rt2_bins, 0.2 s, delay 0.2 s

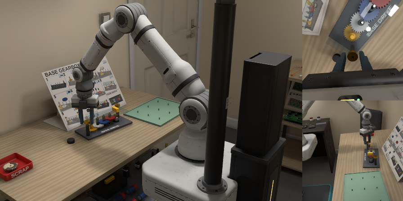R 625 10 846, -1 0 -100, -84 -54 0, 35. Base. Camera -466 941 1511, 57 -73 -37, -79 -61 0

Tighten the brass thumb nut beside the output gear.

0 128 128 128 128 128 211 174 128 128 128
